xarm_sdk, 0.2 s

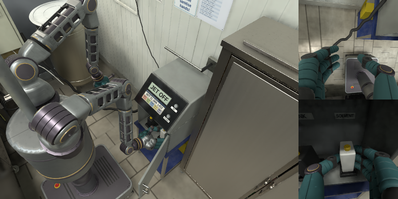R 663 -211 700, 94 -10 -33, -10 -99 1, 44, tips 0 -41 231, 37 31 234, 0 32 234, -37 33 234. L 497 293 804, 20 -10 -97, 2 -99 11, 71, tips 0 51 232, 37 -48 235, 0 -48 235, -37 -48 235. Camera 29 -739 2083, 43 48 -77, 77 -64 3
right.set_servo_cartesian([663.0, -210.7, 700.1, 178.6, -70.7, -4.5])
right.set_gripper_position(186)
right.move_thumb(0.0, -40.7, 231.4)
right.move_index(36.8, 30.7, 234.4)
right.move_middle(0.0, 31.7, 234.2)
right.move_ring(-36.8, 33.0, 234.4)
left.set_servo_cartesian([497.3, 293.2, 803.6, 173.6, -11.2, 2.6])
left.set_gripper_position(297)
left.move_thumb(0.0, 50.9, 231.8)
left.move_index(36.8, -47.9, 235.0)
left.move_middle(0.0, -48.0, 234.7)
left.move_ring(-36.8, -47.7, 234.8)

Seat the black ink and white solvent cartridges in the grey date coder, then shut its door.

right.set_servo_cartesian([661.7, -211.2, 690.6, 179.1, -70.3, -4.8])
right.set_gripper_position(124)
right.move_thumb(0.0, -19.3, 224.5)
right.move_index(36.9, 19.7, 231.3)
right.move_middle(0.0, 19.2, 230.3)
right.move_ring(-36.9, 21.6, 230.6)
left.set_servo_cartesian([497.1, 293.1, 803.6, 173.6, -11.2, 2.6])
left.set_gripper_position(301)
left.move_thumb(0.0, 51.0, 231.7)
left.move_index(36.9, -48.6, 234.9)
left.move_middle(0.0, -48.5, 234.6)
left.move_ring(-36.9, -48.3, 234.7)
